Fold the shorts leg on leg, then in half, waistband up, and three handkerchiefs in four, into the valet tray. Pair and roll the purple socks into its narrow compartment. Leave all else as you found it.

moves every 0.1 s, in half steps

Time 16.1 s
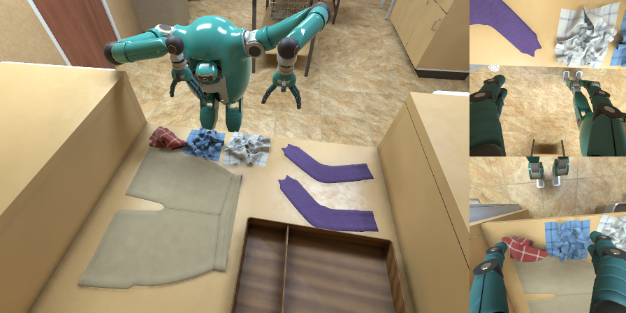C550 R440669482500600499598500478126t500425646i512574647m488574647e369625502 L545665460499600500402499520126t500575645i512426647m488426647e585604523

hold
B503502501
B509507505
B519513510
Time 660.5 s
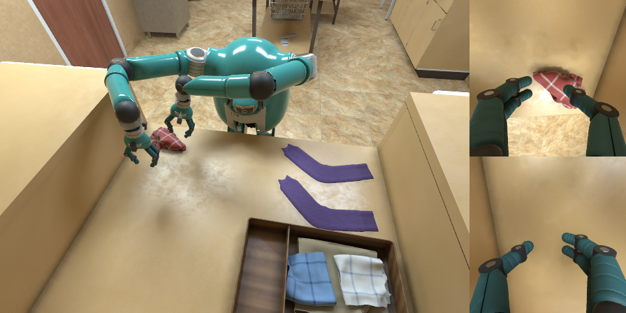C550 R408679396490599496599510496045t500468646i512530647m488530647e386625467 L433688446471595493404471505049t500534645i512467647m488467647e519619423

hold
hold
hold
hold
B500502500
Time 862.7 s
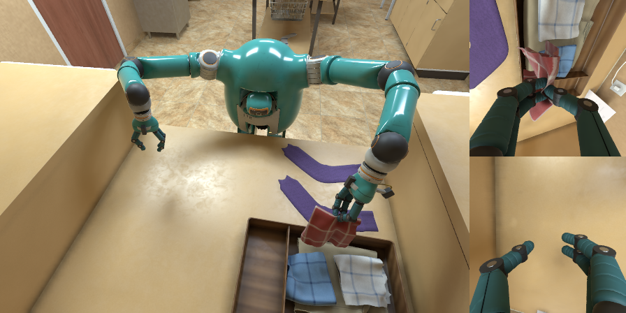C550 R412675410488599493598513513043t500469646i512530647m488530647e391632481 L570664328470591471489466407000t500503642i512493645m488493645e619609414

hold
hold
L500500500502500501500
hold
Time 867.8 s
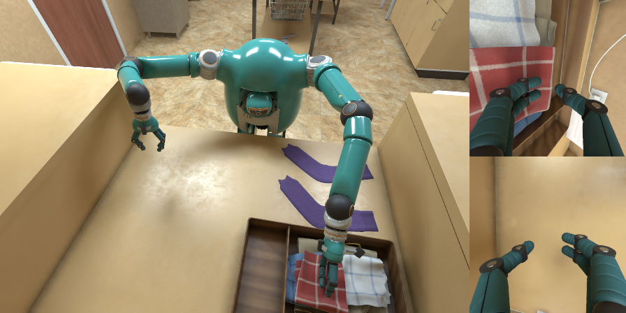C550 R412675410488599493598513513043t500469646i512530647m488530647e391632481 L561699291485569429485428432022t500520646i512482647m488481647e593633399

L498496495495500502500t500505500i500494500m500495500
L499496493495500502500t500503500i500496500
L498496486493500501500t500504500i500496500m500496500
L495500479490500502500
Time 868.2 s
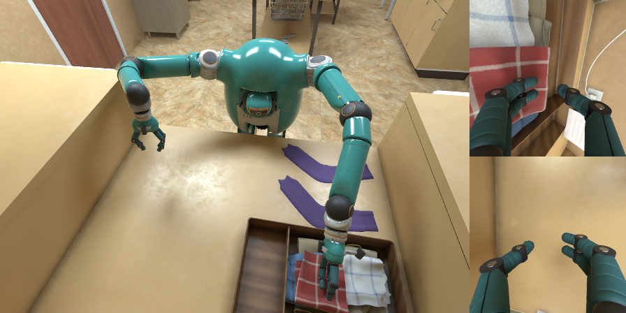C550 R412675410488599493598513513043t500469646i512530647m488530647e391632481 L560698289485566426486425436031t500525646i512476647m488477647e593634399

L494502477490500502500
L495500475490500502500
L497500480487500503500
L497500487489500504500
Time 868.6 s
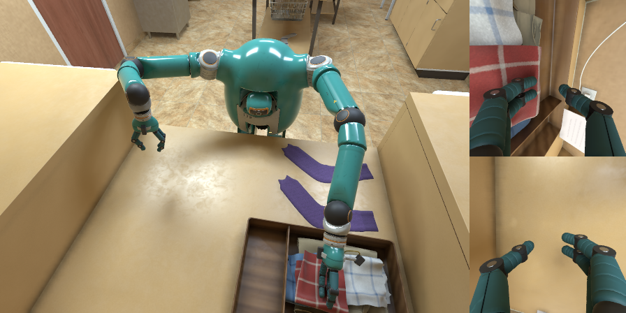C550 R412675410488599494598513513043t500469646i512530647m488530647e391632481 L559699285484560421487420442034t500526646i512475647m488475647e589639398

L497492492493500501500
L500488496
L499482497
L500478500
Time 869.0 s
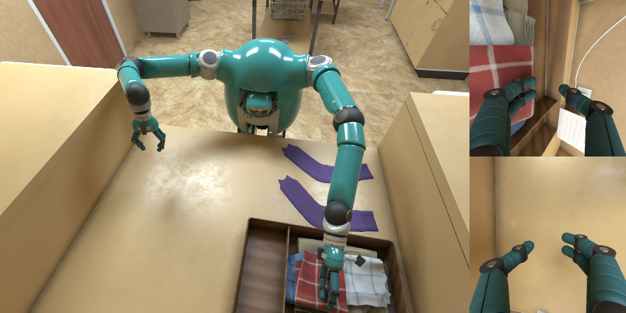C550 R412675410488599493598513513043t500469646i512530647m488530647e391632481 L559697283484557419487418444034t500526646i512475647m488475647e589638398

L500474500
L501472503502500501500
L502462514509500500500
L504450531518500496500
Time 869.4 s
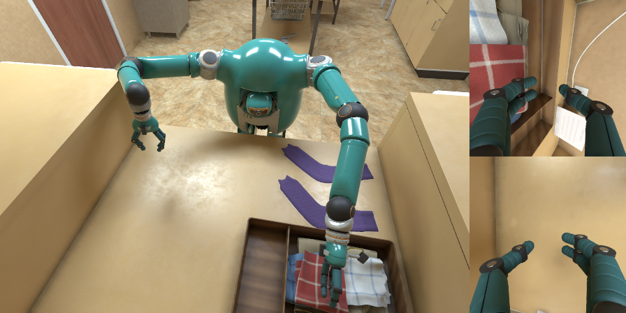C550 R412675410488599494598513513043t500469646i512530647m488530647e391632481 L559690285484559421488419442034t500526646i512475647m488475647e591633399

L505442543523500494500
L505444552528500494500
L506446555532500494500
L506448555535500493500
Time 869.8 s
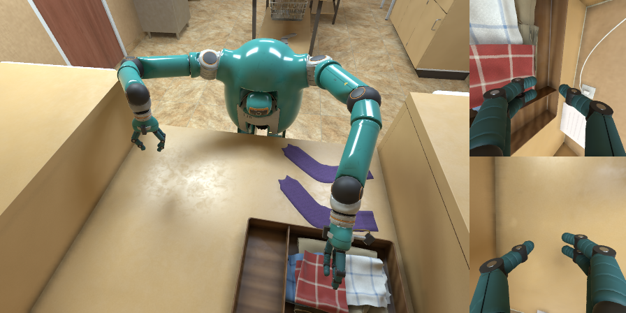C550 R412675410488599493598513513043t500469646i512530647m488530647e391632481 L561678295487574434484432428034t500526646i512475647m488475647e596620402

L504454554535500493500
L502460548531500496500
L503476530520500497500
L501492512
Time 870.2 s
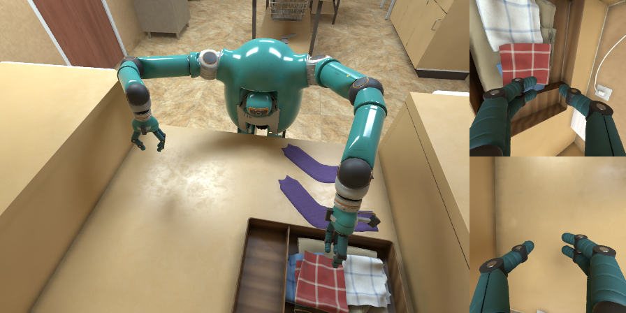C550 R412675410488599493598513513043t500469646i512530647m488530647e391632481 L561670305490586450482449416034t500526646i512475647m488475647e596615403

hold
hold
hold
hold
R515500497500498500500 L508502511501508494500
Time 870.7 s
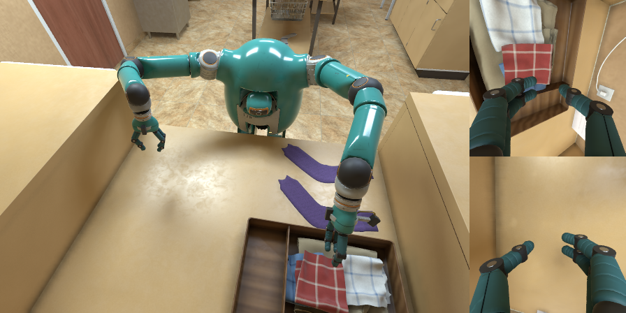C550 R412675410488599493598513513043t500469646i512530647m488530647e391632481 L561670305490586451482450415034t500526646i512475647m488475647e596615403

R530500493500494500500m500499500 L515502523504518488500
R539500493500494500500 L519500530505524487500
R541500494501494498500 L517500533505524487500
R541500494499494497500 L519500534504526484500
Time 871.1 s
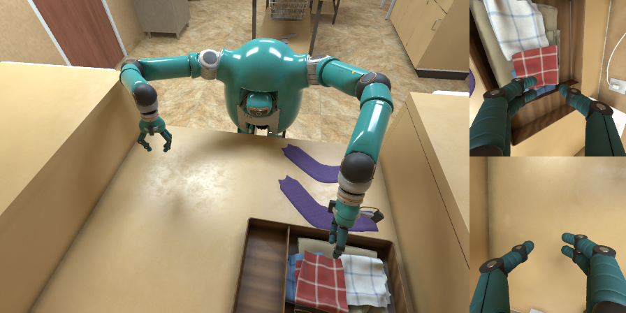C550 R420675409489599493598512517043t500469646i512530647m488529647e392633477 L565670311491589454464454418034t500526646i512475647m488475647e602612406

R541500494499494497500t500501500i500499500 L520500535504526484500e529480514
R543500495501494498500 L520500535505526485500e524480514
R545500496501492498500 L519502537506528483500
R547500495499492497500 L519502537506528483500
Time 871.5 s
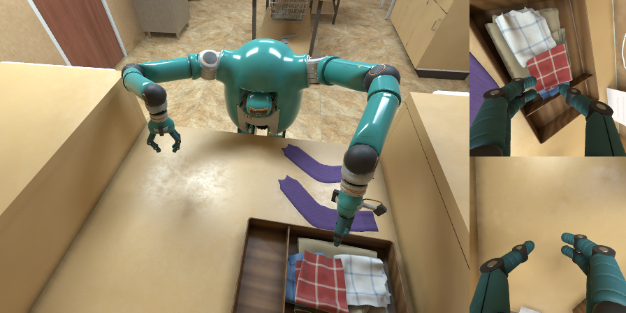C550 R429675408491599493597511522042t500470646i512529647m488529647e394634472 L569670319493591459443463426034t500526646i512475647m488475647e608608409

R549498496499494497500 L521502538505528482500
R551500497501494498500e514498473 L521502538505528482500
R551500497501492498500i500499500m500499500 L522502540506530483500
R551500497499492497500 L524502541507530481500
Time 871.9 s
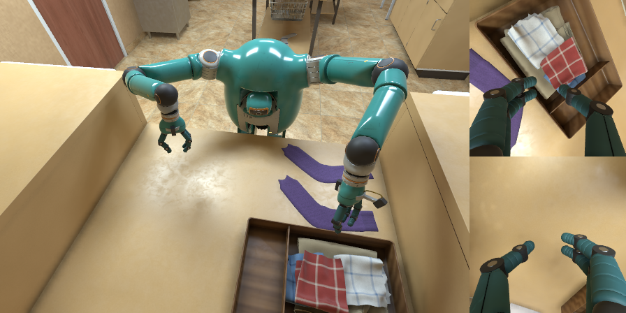C550 R440674407492599492596510527042t500470646i512529647m488529647e397634466 L574671327497593463425473440034t500526646i512475647m488475647e614605413

R553504498500492496500t500501500 L523506543505530480500
R555500497500492496500e518494469 L523502543505530480500
R557498498501492498500i500499500m500499500e520484470 L523502543507530481500
R558500500501492498500e523488467 L525504544507532481500
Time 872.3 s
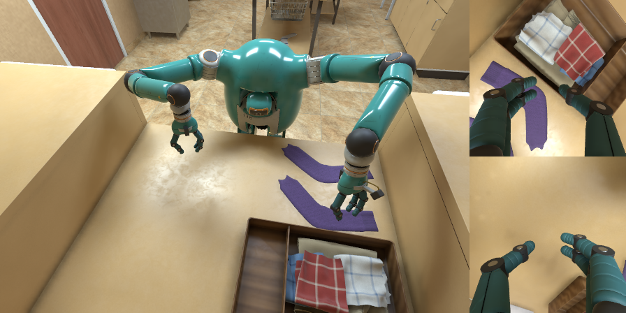C550 R452675406495600492594507533040t500471646i512528647m488528647e401634459 L579672337503595467410488458034t500526646i512475647m488475647e620604417

R559498499499492497500t500501500 L525502544505532480500
R559502499499492497500 L527508545505532480500
R559500499501494498500 L525504544505532480500
R561502499501494498500 L526506547508532484500
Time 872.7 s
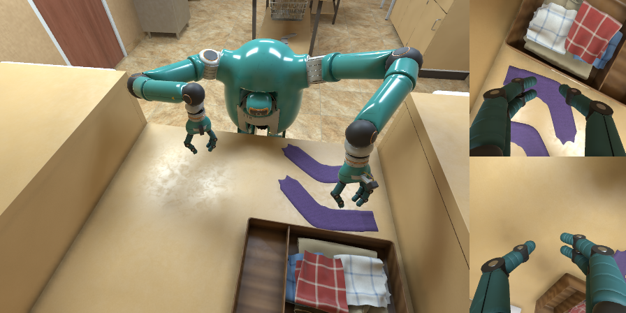C550 R465675406497600492592506538039t500472646i512528647m488528647e407634451 L585672346509595469402503480034t500526646i512475647m488475647e626603422

R563502500501492498500i500499500m500499500 L526506547511534488500
R563502503503492499500e537492463 L527506548513534488500
R564502506503494499500e539476468 L527506548513536488500e528500525
R566504507503494499500e541478467 L527508548514536489500
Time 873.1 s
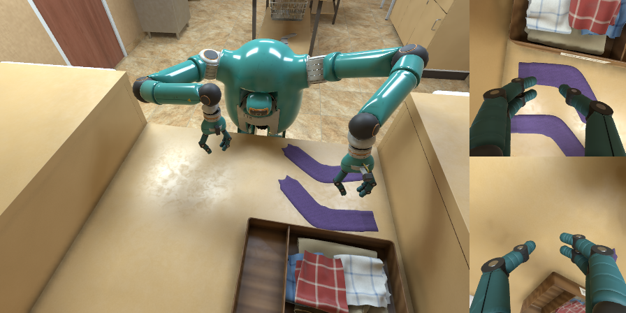C550 R479675407498600493590505543038t500472646i512527647m488527647e415632443 L591674357510596475401512507034t500526646i512475647m488475647e633603427

R567504509503494499500t500501500m500499500 L527508548513534491500
R568508512503494499500 L529514548514534489500
R570506513503494499500 L527512548512536490500
R571508516503494499500 L527514549512536490500
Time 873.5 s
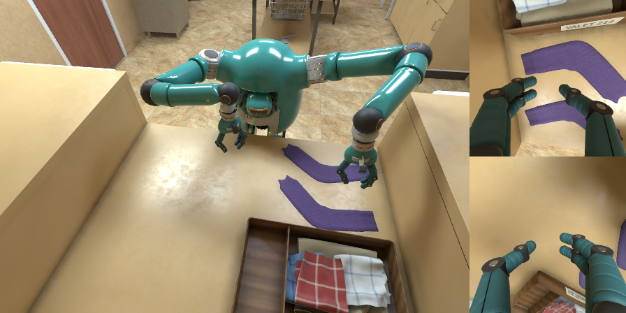C550 R494677409498600495588504547037t500473646i512527647m488526647e425631436 L596676367511598481408517534034t500526646i512475647m488475647e640606433

R570510517503494499500i500499500 L528514550513534488500
R570510517503494499500 L529514548514534489500
R571512520503492499500 L527516548513534491500e522508527
R571512523 L527518548513534491500
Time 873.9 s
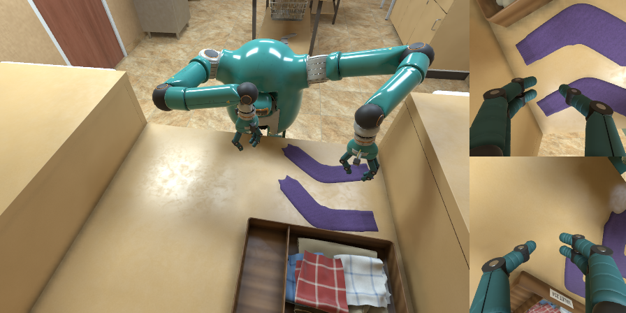C550 R507678412499600497586503550036t500473646i512526647m488526647e437632429 L602679377514598486419519556034t500526646i512475647m488475647e646608439

R570512522503494499500t500501500m500499500 L526518547512532490500
R570514522503494499500 L526520547512532490500
R571514523503494499500 L526520547512532490500
R571514525501494498500 L525518544512532490500
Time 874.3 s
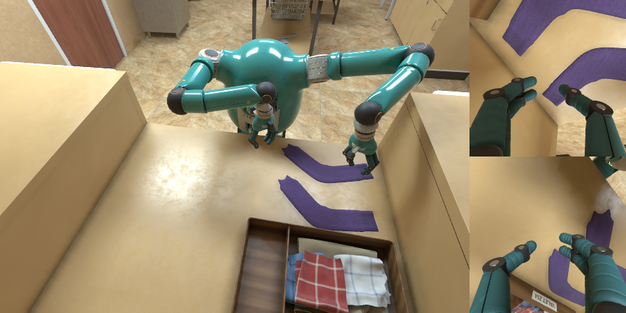C550 R524682418499600499584502555035t500473646i512526647m488526647e451633425 L608683388519598491439519577034t500526646i512475647m488475647e651612445

R571514525501494498500i500499500 L525520544512532490500
R568516525503494499500 L523520543512532490500
R568516525502494501500e565500495 L523520543511530492500
R567520527500494500500e565500499 L521522542511528496500
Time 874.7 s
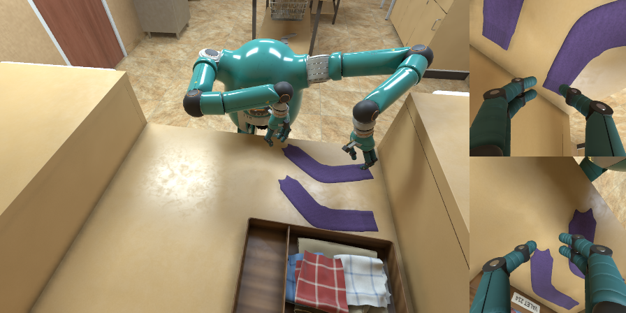C550 R537685423499600500581501558035t500474646i512525647m488525647e466634423 L613687396523597493458516589034t500526646i512475647m488475647e655617451

R566524529500494500500e564506501 L522526540511526501500
R567532532501496498500 L521530538510524503500
R567538536501496498500 L519532537510522503500
R566540538500496500500 L518532536509522505500
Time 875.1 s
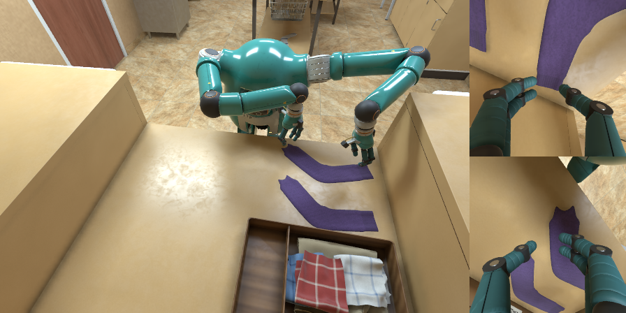C550 R554692430499600500579500561034t500474646i512525647m488525647e480636423 L618693406521598497478508597034t500526646i512475647m488475647e659622459

R564542537498496499500 L519534534509522505500
R563544539498494499500 L519536534510520503500
R556540535 L516532531508518502500e506506528
R537524521501498498500 L509518518504512502500e503500520
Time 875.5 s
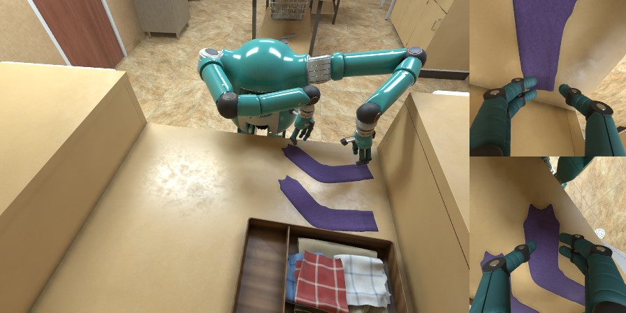C550 R567701438499600500577501564034t500474646i512525647m488525647e494641427 L622701413518598500493501600034t500526646i512475647m488475647e661625466

R512508506 L504506506
hold
hold
R500518500 L502518501
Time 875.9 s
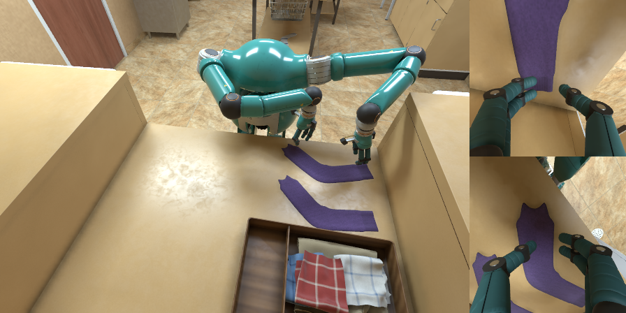C550 R569702439500600500577500564034t500474646i512525647m488525647e495642427 L622701414518598500495501600034t500526646i512475647m488475647e661625467

R502536501 L504536502
R504546502 L504546502
R502546501 L503548499
R502546501 L503546499
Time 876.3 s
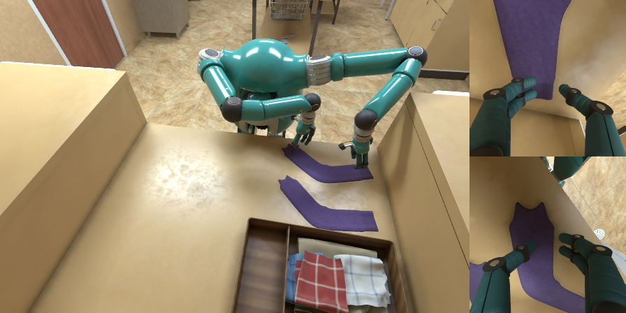C550 R569710439500600500577500564034t500474646i512525647m488525647e496647427 L623710414518598500495501600034t500526646i512475647m488475647e661624463

R502542501e504514504 L502540501
R502526501e504506502 L502524501
L500508500
hold
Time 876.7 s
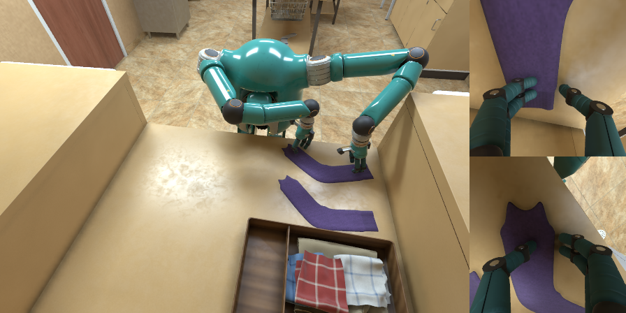C550 R569716440500600500577500564034t500474646i512525647m488525647e496649428 L623716414518598500495501600034t500526646i512475646m488475647e660623461

hold
hold
R500502500 L500502500
L500504500
R500504500
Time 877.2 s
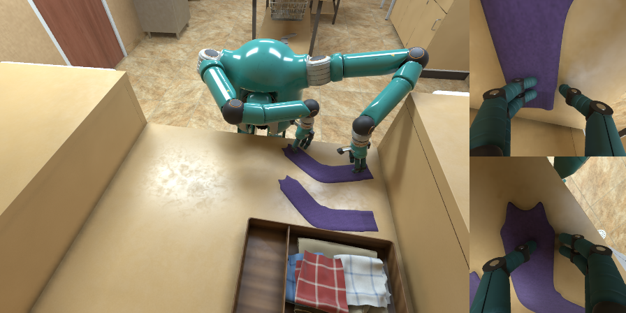C550 R569716440500600500577500564034t500474646i512525647m488525647e496649428 L623716414518598500494501600034t500526646i512475646m488475647e660623461

R500506500
hold
hold
L501504503i500499501
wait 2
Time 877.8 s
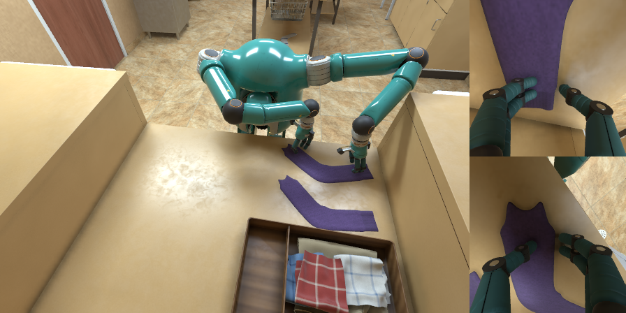C550 R569716439500600500577501564034t500474646i512525647m488525647e497649428 L623716414518598499494502600034t500526646i512475646m488475647e660623461

hold
R500502500
Rt500500499
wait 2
R500502500500500500500
R500504500499500502500t500500501 L502504501498502499500
L501504503496502500500i500499502
R500504500499500502500m500499500 L501504503
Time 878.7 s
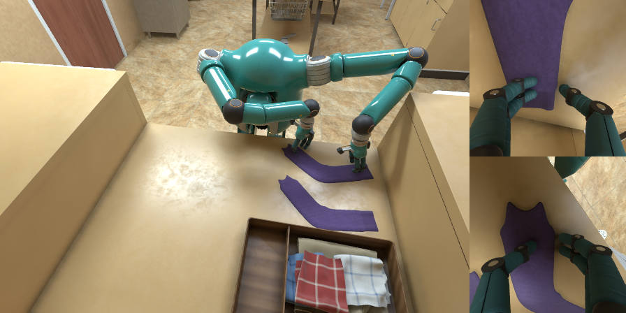C550 R569717440499600499577501564034t500474645i512525647m488525647e497649428 L623716414518598497495504600034t500526646i512475646m488475647e660624462

Rt500502501i500498500m500498500 Lt500499500i500500501m500501500
R498504499t500503499i500497499m500496499 L501506498t500495499i500503499m500503499
R496504498t500509497i500493498m500492498 Lt500496500i500503500m500504500
Rt500515495i500488497m500488497 L501504498t500494498i500505499m500504499
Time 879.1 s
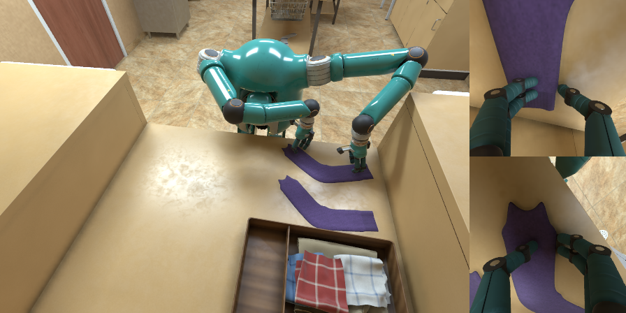C550 R569717439499600499577502564030t500476645i512523646m488523646e497649428 L623716414518598497495504600030t500524645i512477646m488476646e660624462

R499504497t500514495i500488497m500489497 L501504498500502500500t500489497i500510498m500508498
R497502496t500517493i500485495m500486495 L501504498t500483494i500515496m500513496
R497502496t500513495i500489496m500488496 L501502498t500486495
R497502496t500507499i500493499m500493499 L500502496t500505503i500496502m500497502
